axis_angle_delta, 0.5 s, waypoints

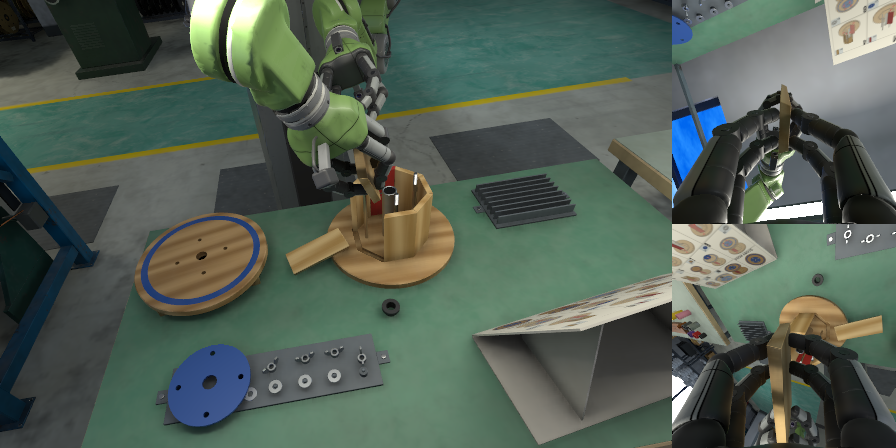R 658 -133 344, -8 52 -85, -45 -78 -43, 5, tips 19 -11 144, 18 10 143, -18 11 144, -18 -10 144. L 562 -102 385, 90 -32 -30, 41 86 30, 10, tips 18 14 147, 18 -12 147, -18 -13 147, -18 13 147. Base. Camera 1041 -330 660, -68 25 -68, 42 90 -9

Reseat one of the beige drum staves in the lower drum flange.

right position: 0.0 0.0 0.1; rotation: -0.01 -0.03 -1.00 0.5; gripper: 0.2; thumb: 0.0 -0.1 0.0; middle: 0.0 0.0 0.0; ring: 0.0 0.0 0.0
left position: 0.1 0.0 -0.1; gripper: 0.0; thumb: 0.0 -2.4 -1.2; index: 0.0 3.1 -1.7; middle: 0.0 3.1 -1.7; ring: 0.0 -2.8 -1.6
base: 0.0 0.0 0.0
